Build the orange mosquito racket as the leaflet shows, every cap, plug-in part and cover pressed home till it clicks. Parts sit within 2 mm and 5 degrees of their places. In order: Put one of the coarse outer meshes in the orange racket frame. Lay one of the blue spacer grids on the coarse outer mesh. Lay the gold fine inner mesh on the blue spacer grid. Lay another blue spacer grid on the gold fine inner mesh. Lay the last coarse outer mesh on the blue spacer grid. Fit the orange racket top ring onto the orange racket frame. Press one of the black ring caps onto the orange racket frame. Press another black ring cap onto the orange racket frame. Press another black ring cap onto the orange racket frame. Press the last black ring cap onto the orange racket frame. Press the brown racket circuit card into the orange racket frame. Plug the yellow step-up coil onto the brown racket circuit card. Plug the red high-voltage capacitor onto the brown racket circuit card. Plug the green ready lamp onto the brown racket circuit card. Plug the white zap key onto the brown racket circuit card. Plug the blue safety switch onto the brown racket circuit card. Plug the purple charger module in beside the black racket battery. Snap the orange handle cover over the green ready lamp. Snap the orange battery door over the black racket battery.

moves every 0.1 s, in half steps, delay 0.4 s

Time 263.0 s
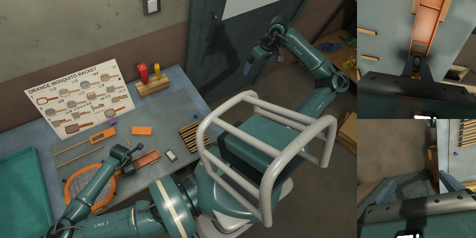C563 R597671404501600499413500451110e654646366 L452741305500600499549499413018e426670237

L581492569499478502500e501524621
L584496574500476500500
L584498574500476500500
L584498571501476498500
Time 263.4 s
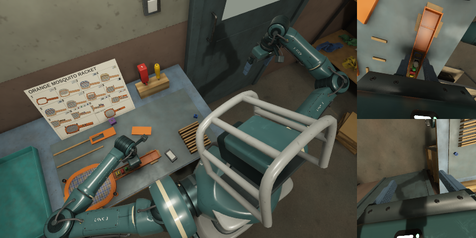C563 R597671404501600499413500451110e654646366 L460732313500600500556500417035e424670245

L584498571501476498500
L584500574500478500500
L584502574500478500500
L584504571500476500500
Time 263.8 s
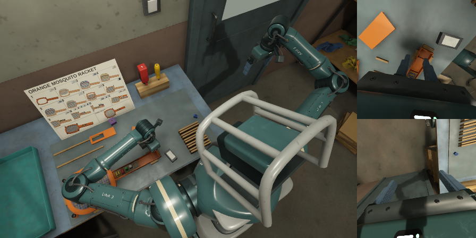C563 R597671404501600499413500451110e654646366 L478731329500600499570499429035e427676272

L585504573503476500500
L584506571503478500500
L584508571500478500500
L581510572500476500500
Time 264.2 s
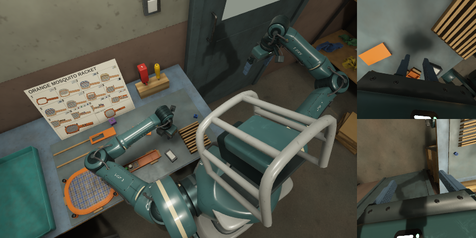C563 R597671404501600499413500451110e654646366 L496731346500600499582499442035e437680295

L583510573503476500500
L579508570503478500500
L576510568501480498500
L557516550501484498500
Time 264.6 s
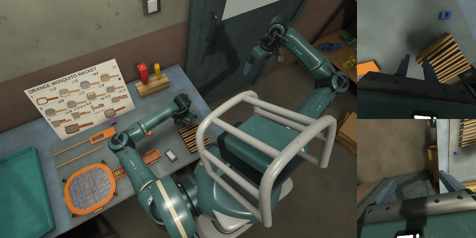C563 R597671404501600499413500451110e654646366 L514733362499600498591500458035e455682313

L537522534502490501500
L515516517
L503506505
L500502500501500498500
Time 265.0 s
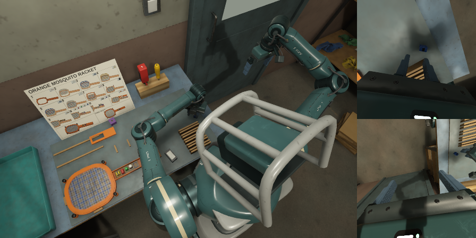C563 R597671404501600499413500451110e654646366 L531735377500600499596500473035e475682325

hold
hold
hold
L500514500
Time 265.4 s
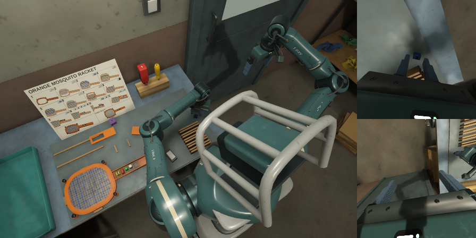C563 R597671404501600499413500451110e654646366 L534738380499600499597501476035e482682327

L501528498500502500500
L502528497
L501520498
L500512500
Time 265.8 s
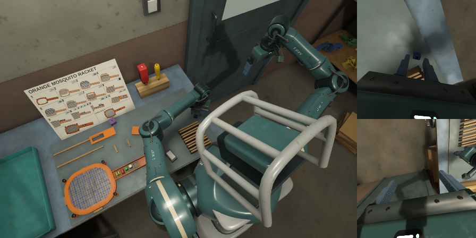C563 R597671404501600499413500451110e654646366 L534738380500600499597500476035e482682327

hold
hold
L500500500500500500465
hold
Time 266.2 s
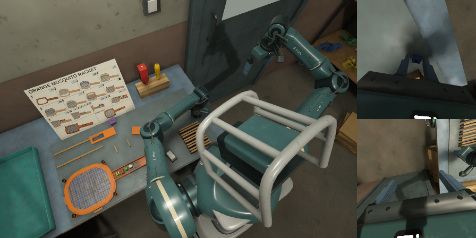C563 R597671404501600499413500451110e654646366 L534744380499600499597500475035e483685326

hold
hold
hold
hold
L500474500
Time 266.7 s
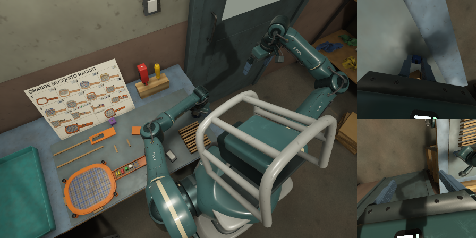C563 R597671404501600499413500451110e654646366 L534744380499600499597500475022e483685326

L495448496500502500500
L479434481500506500500
L459434465500512500500
L438458446500518500500
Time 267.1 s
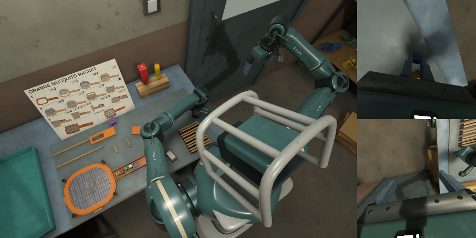C563 R597671404501600499413500451110e654646366 L534744380499600499597500475021e483685326

L424486432497522500500
L419502428497524500500
L417506427497524500500
L417506427499524502500
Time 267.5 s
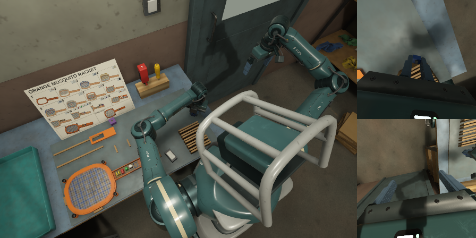C563 R597671404501600499413500451110e654646366 L528730374500600500595500469021e475680326

L417506427499524502500
L417506427497524500500
L417506427498524499500
L417506427498524499500
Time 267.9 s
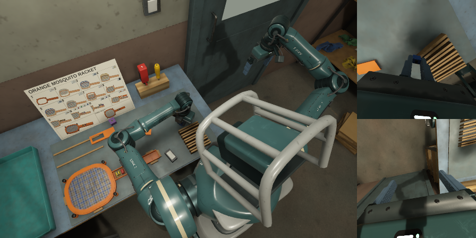C563 R597671404501600499413500451110e654646366 L511729358500600500588500453021e455680314

L417506427499524502500
L419506428499524502500
L419506428498524499500
L419504428498524499500
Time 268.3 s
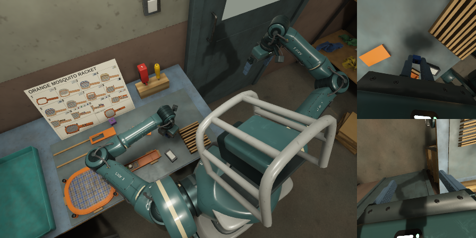C563 R597671404501600499413500451110e654646366 L493730342500600500578500437021e438679297

L419504428499524502500
L422506431499522502500
L427510437500520500500
L448522453500516500500
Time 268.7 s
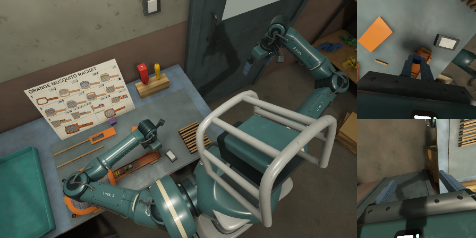C563 R597671404501600499413500451110e654646366 L475731325500600499565499424021e427677273

L470532474499510502500
L487522490
hold
hold
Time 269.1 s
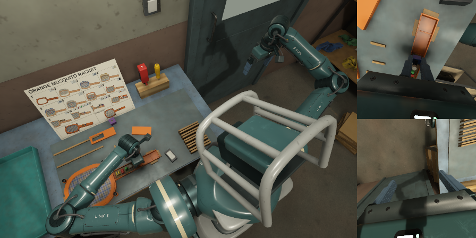C563 R597671404501600499413500451110e654646366 L459733311500600500552500415021e424671248

hold
hold
hold
hold
L500508500
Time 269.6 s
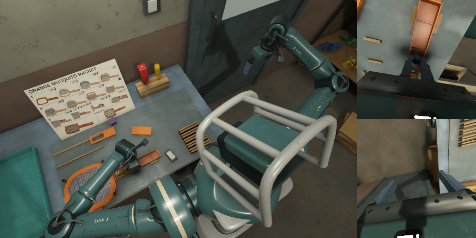C563 R597671404501600499413500451110e654646366 L457737308499600499550499413021e425671243

L502516501
L503516500
L500514500
L498512499
L500514500
L500516500
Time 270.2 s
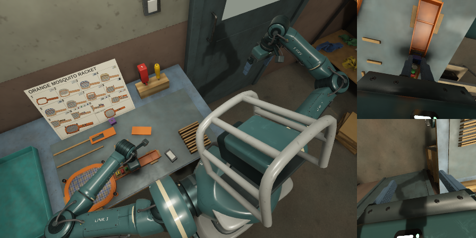C563 R597671404501600499413500451110e654646366 L457739308499600499550499413021e425672243

L500522500
L500528500501500498500
L500530500
L500532500
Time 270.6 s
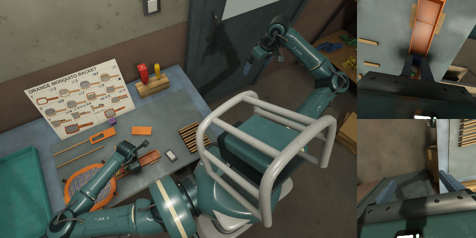C563 R597671404501600499413500451110e654646366 L457741308499600499550499413021e425672243

hold
hold
hold
hold
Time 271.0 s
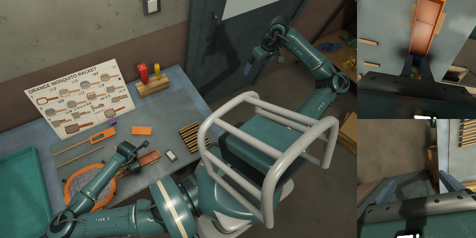C563 R598671403500600499413500451110e654646366 L457741308499600500550500413021e425672243

L500522500
L500512500
L500504500
L500498500
L500496500
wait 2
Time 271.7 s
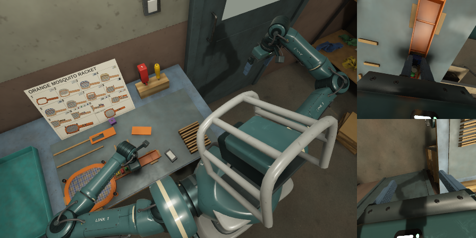C563 R598671404501600499413500451110e654646366 L457741308499600499550500413021e425673243

hold
hold
hold
hold
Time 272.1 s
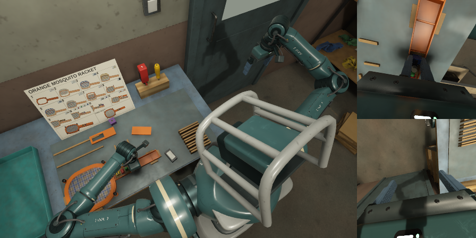C563 R597671404501600499413500451110e654646366 L457741308499600500550500413021e425672243

L500502500
L500504500499500502510
L500504500499500502507
hold
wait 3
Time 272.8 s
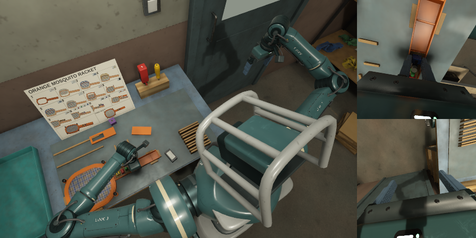C563 R597671404501600499413500451110e654646366 L457741308499600499550500413030e425672243

L506476502500506500500
L515452504501514498519
L525454507500524500500
L535468510500532500500
L540482511498534499500
L543490511498536499500
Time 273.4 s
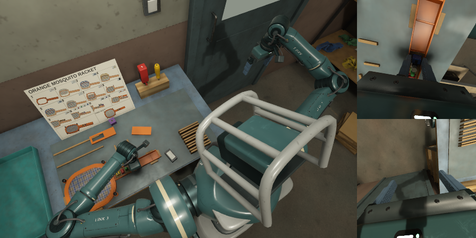C563 R597671404501600499413500451110e654646366 L458740308499600499548500412028e425672243

L543496511500536500500e499504543
L541498509500536500500
L543498511500536500500
L541500512500536500500
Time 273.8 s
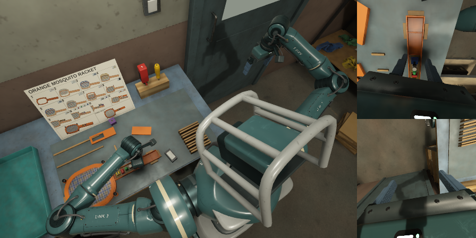C563 R597671404501600499413500451110e654646366 L465732311499600499528499404047e424672249

L541502512500536500500
L540502511500536500500
L541502509500536500500
L540502511501536498500
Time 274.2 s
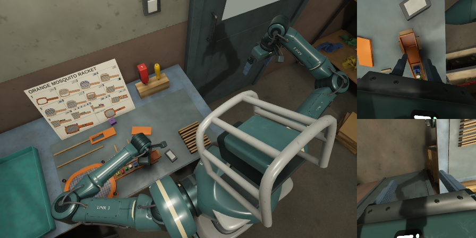C563 R597671404501600499413500451110e654646366 L474731313499600499501499400047e424673258

L541504512501538498500
L541504512500536500500
L543504511500536500500
L541506509500536500500
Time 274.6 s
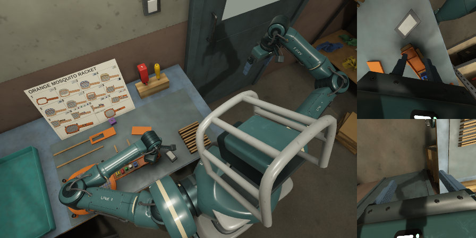C563 R597671404501600499413500451110e654646366 L483731316499600499473499404047e426676269

L538510510500534500500
L537514511500532500500
L529522508500526500500
L519526505500516500500
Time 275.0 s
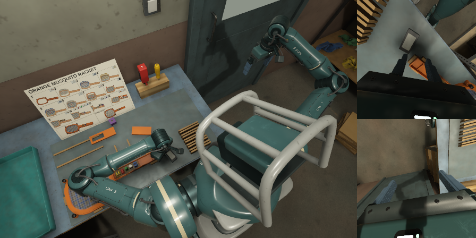C563 R597671404501600499413500451110e654646366 L492732319499600500447499415047e429678279

L509518502500508500500
hold
hold
hold
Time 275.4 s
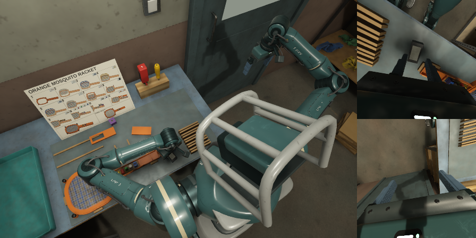C563 R597671404501600499413500451110e654646366 L500736321499600500428499430047e434681288

hold
L500512500
L500524500
L500524500500500497500
L500516500
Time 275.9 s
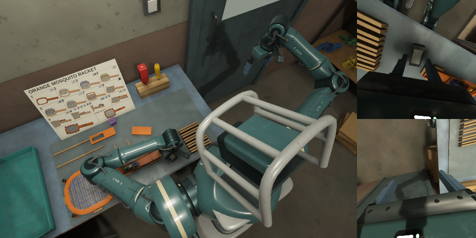C563 R597671404501600499413500451110e654646366 L501738321499600500426499433047e434682289

L498508499500500500500
hold
hold
L500500500500500500460
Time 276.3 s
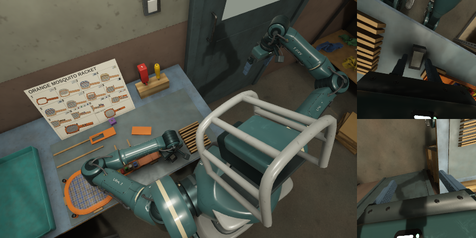C563 R597671404501600499413500451110e654646366 L501742322500600499426500433047e435684288

L500500500500500500460
L500500500500500500460
L500500500500500500464
hold
hold
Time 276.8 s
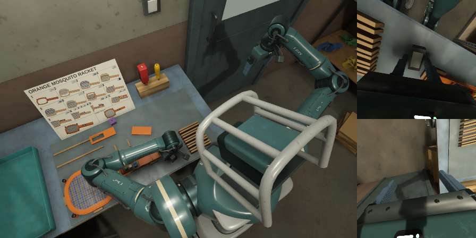C563 R597671404501600499413500451110e654646366 L501743321500600499426499433041e434685287

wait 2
L500474500
L498450499500498500500
L488438498500486500500
L477442497500472500500
L471460495500464500500e480470477
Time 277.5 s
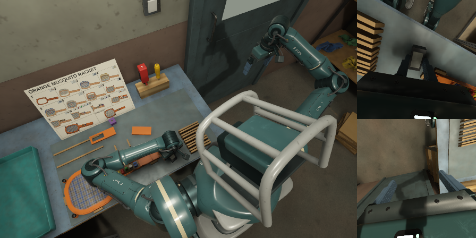C563 R597671404501600499413500451110e654646366 L501743321500600499426499433033e434685287

L469480494500462500500
L468494495500462500500
L468502495500462500500
L467504494499462502500
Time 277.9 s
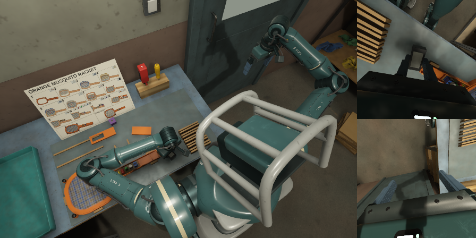C563 R597671404501600499413500451110e654646366 L498731321500600500434500425033e432679286

L468502495500462500500
L468502495500464500500
L468504495500462500500
L468504495500462500500
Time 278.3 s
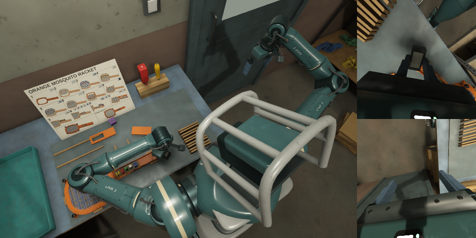C563 R597671404501600499413500451110e654646366 L491728320500600500458500409033e429676279

L468504495500462500500
L467504494500462500500
L467504494500462500500
L469504494499462502500
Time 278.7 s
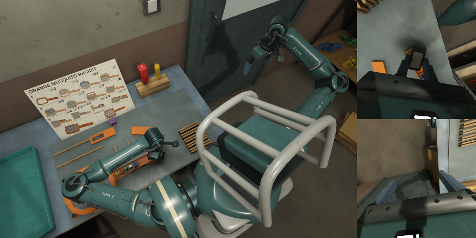C563 R597671404501600499413500451110e654646366 L484729318500600500486500401033e426676271

L469504494499462502500
L468508495502464501500
L470512496502466501500
L478520495500474500500
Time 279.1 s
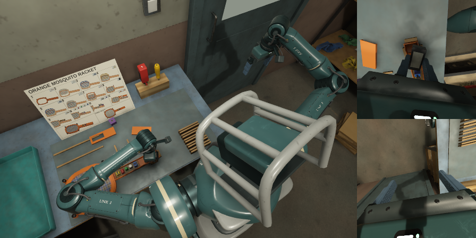C563 R597671404501600499413500451110e654646366 L477730317500600500515500401033e425675263

L485524496500482500500
L493516499500490500500
L497506500
hold
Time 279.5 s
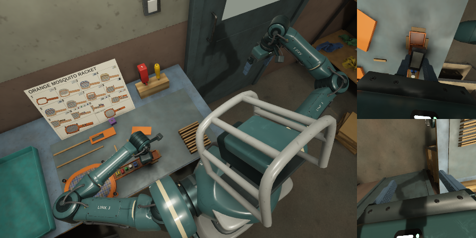C563 R597671404501600499413500451110e654646366 L470732315499600500542500409033e424675257

hold
hold
hold
hold
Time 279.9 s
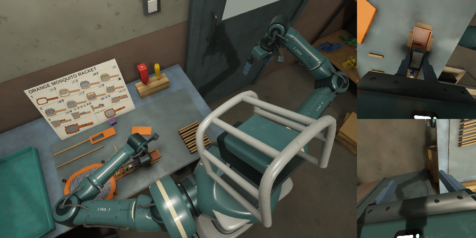C563 R597671404501600499413500451110e654646366 L468736315499600500550500413033e425676255

L500508500
L501518498
L501518498
L500516500
L500514500
L500516500
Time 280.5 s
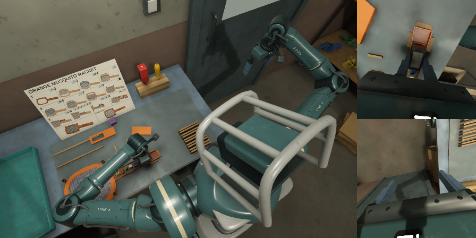C563 R597671404501600499413500451110e654646366 L468737315499600500549500413033e425676255

L500520500498500499500
L501526498
L501530498
L501530498
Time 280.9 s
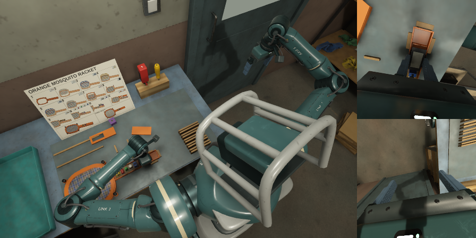C563 R597671404501600499413500451110e654646366 L468740315499600500549500413033e425677255

hold
hold
hold
hold
